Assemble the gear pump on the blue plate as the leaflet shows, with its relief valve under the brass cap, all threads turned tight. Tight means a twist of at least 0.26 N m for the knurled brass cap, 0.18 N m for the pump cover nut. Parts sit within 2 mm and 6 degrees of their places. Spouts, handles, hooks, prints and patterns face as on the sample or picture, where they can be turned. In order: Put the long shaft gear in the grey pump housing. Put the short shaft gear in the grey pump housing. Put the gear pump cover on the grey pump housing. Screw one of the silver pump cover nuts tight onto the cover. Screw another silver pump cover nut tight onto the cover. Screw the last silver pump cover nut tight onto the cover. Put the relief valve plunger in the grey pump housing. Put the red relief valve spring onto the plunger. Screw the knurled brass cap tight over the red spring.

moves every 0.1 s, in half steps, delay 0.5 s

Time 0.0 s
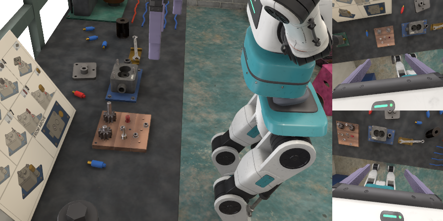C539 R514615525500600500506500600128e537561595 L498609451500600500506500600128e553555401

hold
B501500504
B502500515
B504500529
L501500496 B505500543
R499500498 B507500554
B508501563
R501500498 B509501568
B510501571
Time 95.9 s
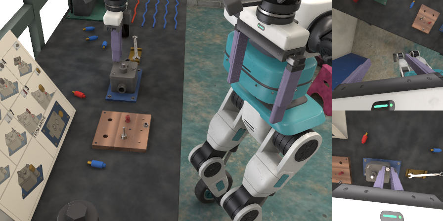C539 R467661517500600500491500600019e488602589 L547609398500600500456500590128e618561383

R500500500
hold
hold
R500500500500508500500
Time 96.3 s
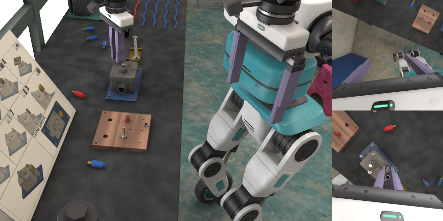C539 R467663517500600500432500573019e488603589 L547609398500600500456500590128e618561383

R500500500500548500500
R500500500500592500500
R501500498500610500500
R501500498500612500500
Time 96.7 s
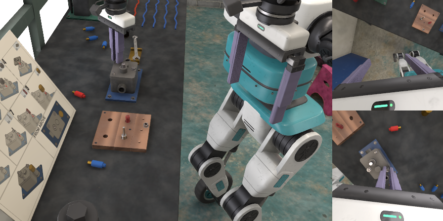C539 R467664517500600500430500571012e488602589 L547609398500600500456500590128e618561383

R501500498500614500500e501494502
R501500498500614500500
R501500498500614500500
R501500498500614500500
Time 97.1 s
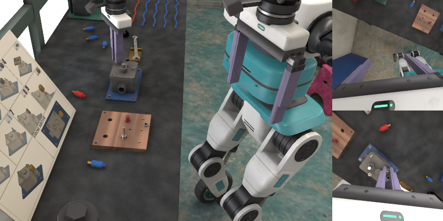C539 R467664517500600500470500595012e488602589 L547609398500600500456500590128e618561383

R501500498500614500500
R501500498500614500500
R501500498500614500500e501492502
R501500498500612500500
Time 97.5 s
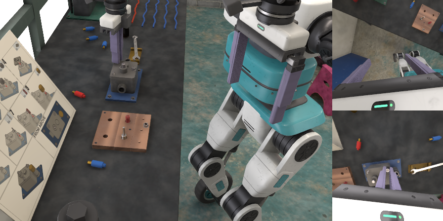C539 R467664517500600500553500585012e488602589 L547609398500600500456500590128e618562383

R501500498500612500500
R501500498499614502500
R501500498499614502500
R499500498500614500500
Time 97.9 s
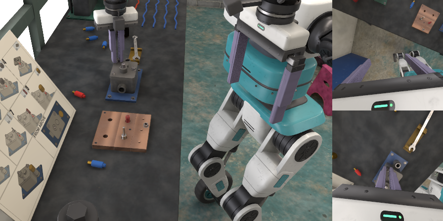C539 R467664517500600500599500513012e488602589 L547609398500600500456500590128e618561383

R499500498500614500500e500496500
R499500498499614502500
R501500498500614500500
R501500498500614500500
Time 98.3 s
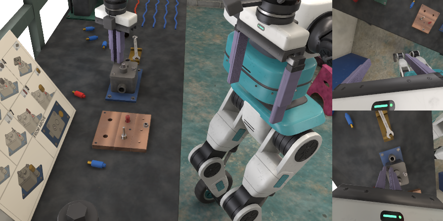C539 R467664517500600500574500433012e488602589 L547609398500600500456500590128e618562383

R499500498499614502500e501494502
R498500499500614500500
R500500500500614500500
R500500500500606500500
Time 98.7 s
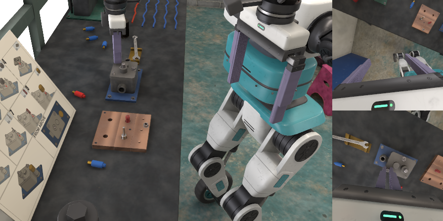C539 R467664517500600500496500400012e488601589 L547609398500600500456500590128e618561383

R500500500500566500500
hold
hold
hold
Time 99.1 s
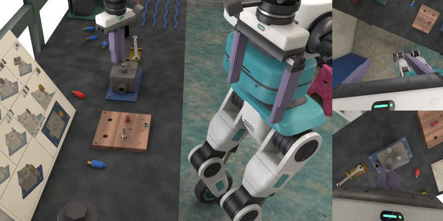C539 R467664517500600500421500439012e489601589 L547609398500600500456500590128e618562383

R500500500500500500510
R500500500500500500507
hold
hold
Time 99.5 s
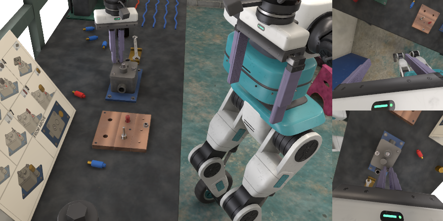C539 R467664517500600500403500474012e488601589 L547609398500600500456500590128e618562383

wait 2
R500496500500476500500
R500488500500430500500
R500486500500402500500e500494500
R500492500500394500500e500494500
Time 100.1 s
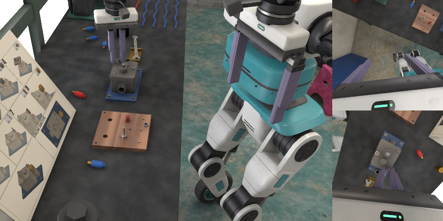C539 R467664517500600500403500474019e488601589 L547609398500600500456500590128e618562383

R500498500500392500500e500500500
R500502500500394500500
R499500498500394500500
R500500500500392500500
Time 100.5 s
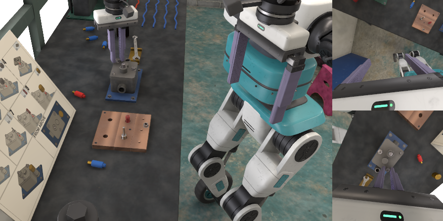C539 R467662517500600500418500443019e488600589 L547609398500600500456500590128e618561383

R500500500500392500500e501494502
R500500500500394500500
R500500500500394500500
R500502500500394500500
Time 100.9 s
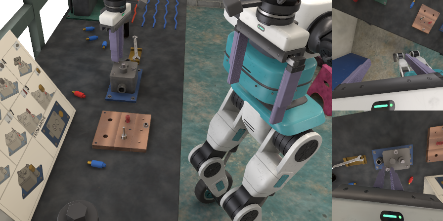C539 R467662517500600500485500401019e488601589 L547609398500600500456500590128e618562383

R500500500500394500500
R500500500500392500500
R500500500500392500500
R500500500500394500500e501494502
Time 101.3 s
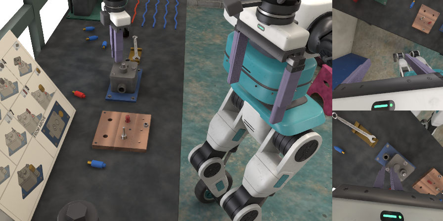C539 R467662517500600500562500422019e488601589 L547609398500600500456500590128e618562383

R500500500500394500500
R500500500500394500500
R500500500500394500500
R500500500500394500500
